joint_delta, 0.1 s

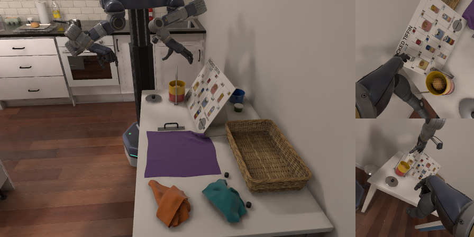R joints 86 67 -61 93 111 -95 -56, 399 -342 1100, 8 19 -98, 42 89 21, 38, tips 15 10 124, 15 84 126, 6 44 74, -10 40 66, -21 39 59. L joints -2 108 -106 77 85 -106 117, 488 26 1087, -13 12 -98, -68 -73 0, 96, tips 15 36 106, 21 -130 107, 3 -130 108, -12 -127 106, -31 -123 86. Torso joints 640. Base. Camera 1719 -556 1604, -75 36 -55, 43 90 0

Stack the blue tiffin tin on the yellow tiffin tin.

R500500500501500500500499t500500500i500500500m500500500r500500499l500500500 L512505503525498500509500i500500500m499500500r500497498l501498498 B500500500
